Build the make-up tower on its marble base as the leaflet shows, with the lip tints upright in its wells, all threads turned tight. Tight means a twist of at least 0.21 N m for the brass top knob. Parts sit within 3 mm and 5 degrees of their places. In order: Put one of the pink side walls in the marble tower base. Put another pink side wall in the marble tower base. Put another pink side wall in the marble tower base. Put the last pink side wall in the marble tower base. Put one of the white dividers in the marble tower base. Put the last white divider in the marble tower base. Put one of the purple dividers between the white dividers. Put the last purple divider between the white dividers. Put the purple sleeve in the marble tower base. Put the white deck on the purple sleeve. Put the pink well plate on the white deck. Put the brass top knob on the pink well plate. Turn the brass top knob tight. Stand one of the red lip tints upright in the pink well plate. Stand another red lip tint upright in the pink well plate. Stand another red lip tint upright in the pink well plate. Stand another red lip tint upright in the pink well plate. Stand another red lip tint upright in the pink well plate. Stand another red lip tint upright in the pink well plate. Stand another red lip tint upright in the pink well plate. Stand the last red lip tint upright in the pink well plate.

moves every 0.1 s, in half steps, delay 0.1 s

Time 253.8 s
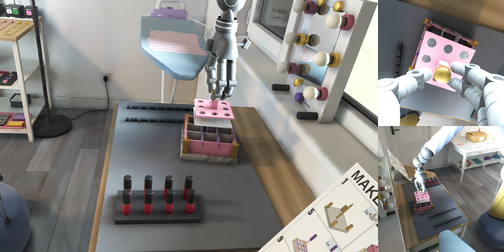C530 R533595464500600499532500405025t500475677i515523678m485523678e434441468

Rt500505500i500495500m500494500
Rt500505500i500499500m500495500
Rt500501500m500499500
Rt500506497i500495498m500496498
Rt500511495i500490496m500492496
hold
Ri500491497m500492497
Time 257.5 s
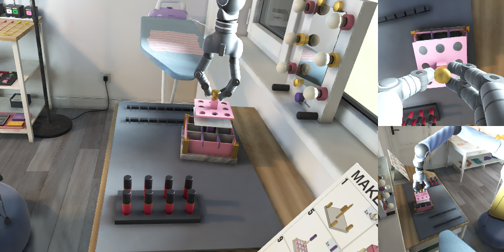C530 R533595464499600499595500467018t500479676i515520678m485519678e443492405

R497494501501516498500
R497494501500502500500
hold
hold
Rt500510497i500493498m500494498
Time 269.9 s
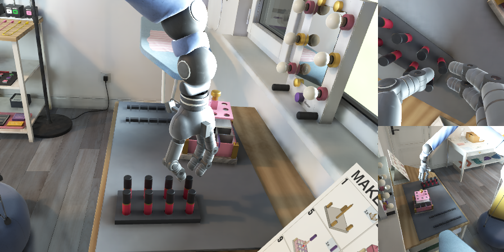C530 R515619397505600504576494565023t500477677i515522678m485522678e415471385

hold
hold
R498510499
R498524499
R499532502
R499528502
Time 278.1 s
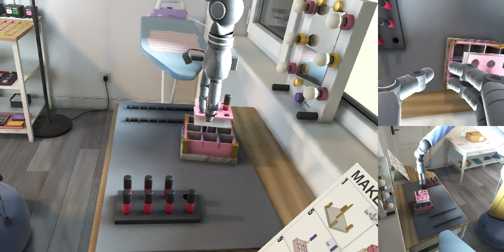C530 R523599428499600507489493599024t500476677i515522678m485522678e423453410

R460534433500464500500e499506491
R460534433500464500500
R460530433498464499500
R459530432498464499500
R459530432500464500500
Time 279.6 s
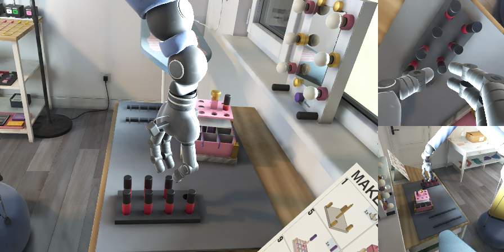C530 R505619395496600505434494575024t500476677i515522678m485522678e421455405

R497524501
R497530501
R497528501e521530498
R498514499
R496502499
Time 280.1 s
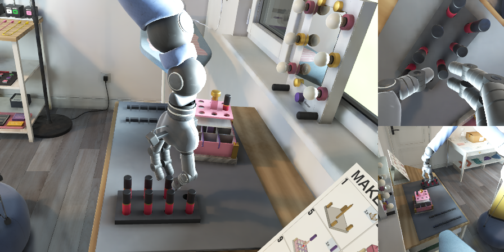C530 R505626396496600505435494575024t500476677i515522678m485522678e425459405

hold
Rt500505500i500495500m500495500
hold
Rt500505500i500495500m500495500
Rt500505500i500495500m500495500
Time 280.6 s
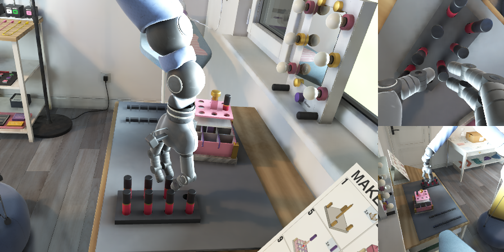C530 R505626395496600505435494575016t500480677i515519678m485519678e424459405

Rt500505500i500495500m500495500
R497496501t500505500i500495500m500495500
Rt500501500i500499500m500495500
Rt500502499i500498499m500499499
Rt500505498i500496498m500497498
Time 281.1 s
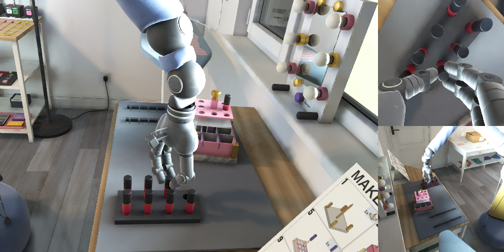C530 R505626396496600505435494575008t500483677i515515679m485514679e424459405

Rt500508497i500494498m500496498
Rt500506497i500495498m500497498
Rt500506498m500497499
hold
Ri500495498m500496499
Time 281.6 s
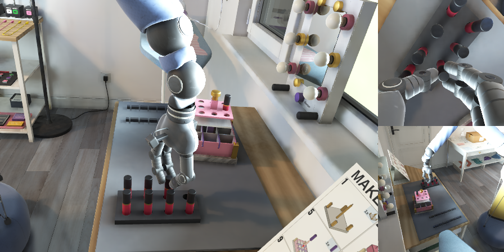C530 R505626396496600505435494575007t500485676i515514678m485513678e424459405

hold
R498484499i500494498
R498464499
R499434504t500506497
R501406511
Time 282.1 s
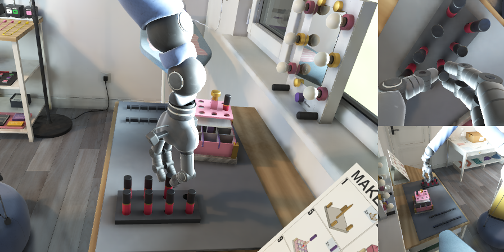C530 R505622396496600505435494575006t500485677i515514678m485513678e422454406

R507396523t500507497
R517398539
R527410553i500493497m500495498
R533424567499498502500t500507497e511480543
R540438580e523488547
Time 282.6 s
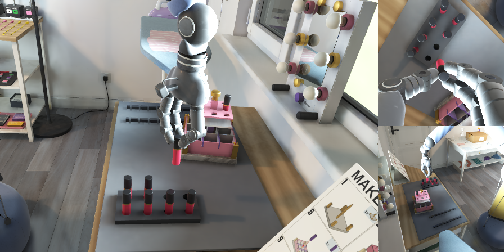C530 R510597406496600505434494575006t500485676i515514678m485513678e416442415

R544448585502498501500i500494498e528498545
R543456589
R542458591
R544456592
R544458592502498501500
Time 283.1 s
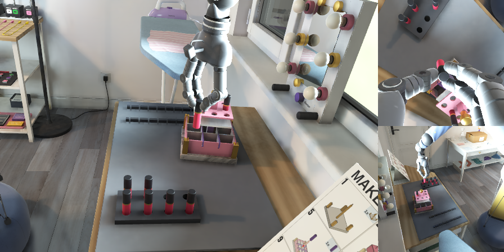C530 R522584429495600505434494574006t500485676i515514678m485513678e421440427

R545458590
R545460590
R546458592500498500500
R544458592e538514567
R544466592e538518565
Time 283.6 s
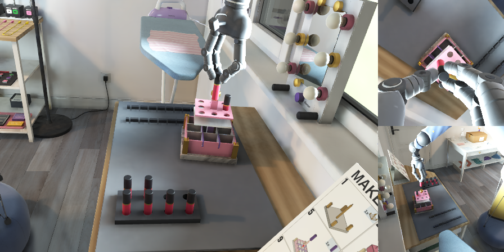C530 R535574454494600504432493573006t500485676i515514678m485513678e429440443

R543482589e544528558
R534520572502498501500e549544539
R519566540e550556514
R507584513503500499500e544556495
R498568499
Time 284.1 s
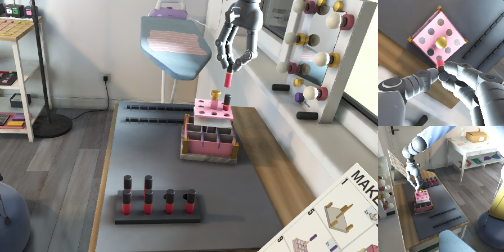C530 R544580472494600504432492573006t500485676i515514678m485513678e438448452

R494540500
R493514502
R496502501
hold
hold
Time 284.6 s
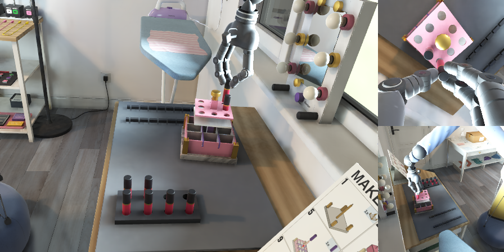C530 R544588472494600505432492573006t500485676i515514678m485513678e440451451

hold
hold
hold
hold
R496494501
hold
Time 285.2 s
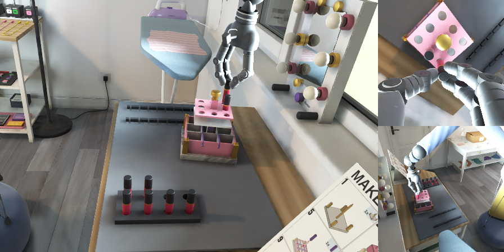C530 R544588472494600505432492573006t500485676i515514678m485513678e440451451

R496494499
hold
hold
R496500501
R496506499503500499500
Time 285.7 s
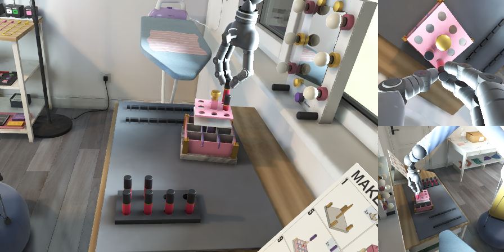C530 R544589472495600505432492573006t500485676i515514678m485513678e440451451

R498510499
R498510499
R497514501
R496520501
R496522499
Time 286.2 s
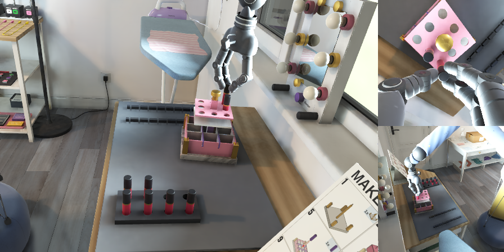C530 R544593472495600506432492573006t500485676i515514678m485513678e441454449

R496522499
R496514499
R496506499
hold
hold
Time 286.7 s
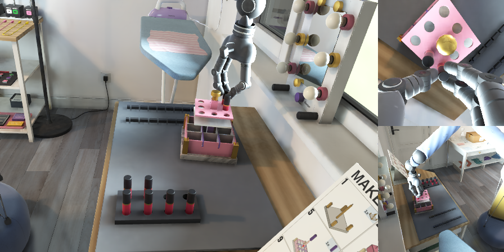C530 R544597472495600506432492573006t500485676i515514678m485513678e443456448

R497496501
hold
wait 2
Rt500504499i500496499m500498500
Rt500499500i500499500m500499500
Rt500498500i500502500m500502500
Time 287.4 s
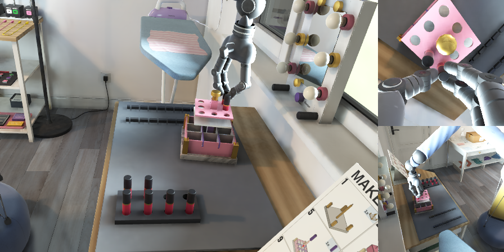C530 R544597472495600506432492573007t500485676i515514678m485513678e443456448

Rt500497500i500503500m500503500
Ri500503500
Rm500503500
hold
Rt500499500i500501500m500502500
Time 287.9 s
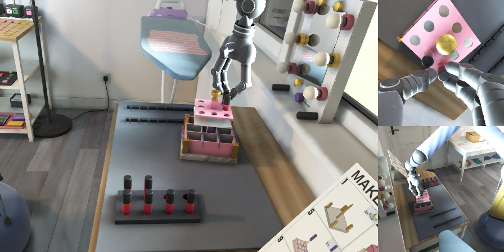C530 R544597472495600506432492573013t500482677i515518678m485516678e443456448

R496484499
R495462496t500499500
R490444478t500495500i500504500m500505500
R481436448
R473456420500498500500
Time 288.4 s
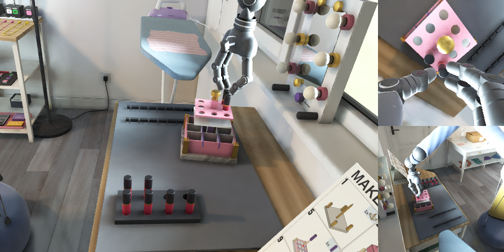C530 R543590469495600506432492573018t500479677i515520678m485520678e438450445

R468492402i500502500
R468522395e494512458
R468532395
R468530397498498499500
R465530399
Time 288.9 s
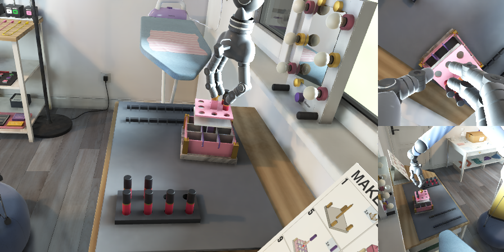C530 R535592440495600507431492572024t500476677i515522678m485523678e432449432

R466530397
R466530397
R468532397498498499500
R468530397e505524470
R468530397e505526470
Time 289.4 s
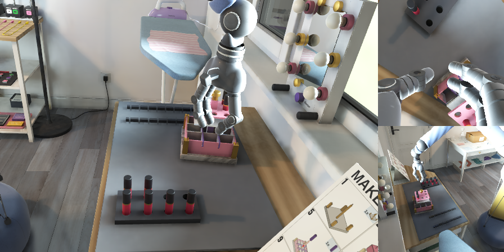C530 R527601415496600506430492571024t500476677i515522678m485523678e429452420

R466530397498498499500e505532466
R467536399e506538462
R470544404e510544461
R477548428498500499500e515546467
R485548462
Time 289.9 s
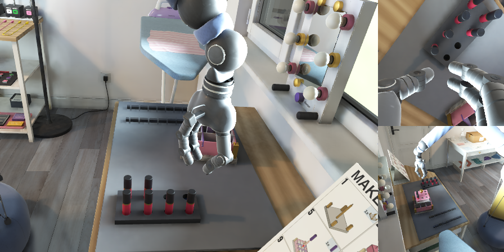C530 R520612388495600506429493570024t500476677i515522678m485523678e428459410

R492534485
R495516496
R498502499
hold
hold
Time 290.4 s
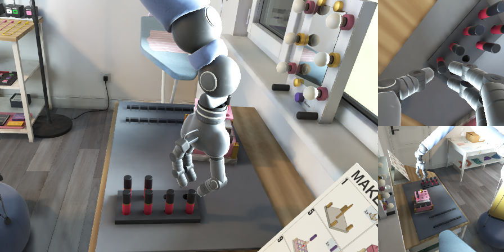C530 R519619384495600505429493570024t500476677i515522678m485523678e430462409

hold
hold
R499498502
hold
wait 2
R496510499
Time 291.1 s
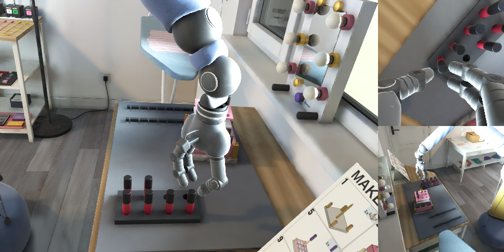C530 R519619385495600505429493570024t500476677i515522678m485523678e430462409

R496524499498500499500
R496532501
R497528501
R496514499
R496502499
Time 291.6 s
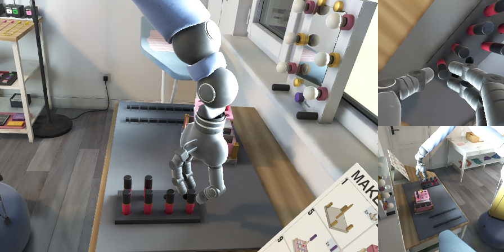C530 R519626385495600504429494570024t500476677i515522678m485523678e432467408

hold
Rt500504500i500495500m500496500
Rt500505500i500494500m500495500
Rt500505500
Rt500505500i500494500m500495500
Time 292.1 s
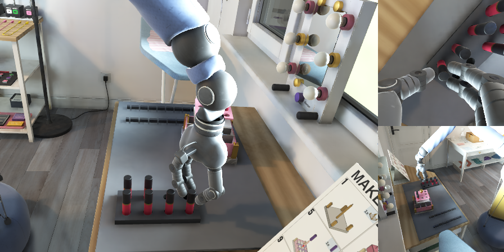C530 R519626385496600504429494570016t500480677i515518679m485519678e432467408

Rt500505500i500494500m500495500
Rt500505500i500494500m500495500
Rt500499500i500499499m500495500
Rt500499500m500495500
Rt500504498i500495498m500498499
